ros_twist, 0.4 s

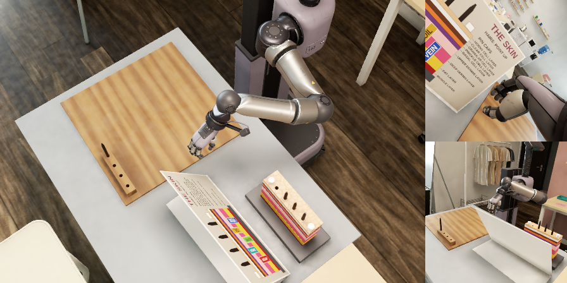R 234 -544 204, 1 0 -100, 0 -100 0, 24, tips 12 21 105, 18 58 105, 3 57 105, -11 58 102. Base. Camera 794 -878 1576, -37 24 -90, 58 81 -2

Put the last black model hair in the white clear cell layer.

twist: {linear: {x: -0.188, y: -0.143, z: -0.023}, angular: {x: 0.00, y: 0.01, z: -0.01}}
gripper: {position: 0.024}
thumb: {thumb_x: 0.000, thumb_y: 0.000, thumb_z: 0.000}
index: {index_x: 0.000, index_y: 0.000, index_z: 0.000}
middle: {middle_x: 0.000, middle_y: 0.000, middle_z: 0.000}
ring: {ring_x: 0.000, ring_y: 0.000, ring_z: 0.000}
cmd_vel: {linear: {x: 0.000, y: 0.000}, angular: {z: 0.000}}
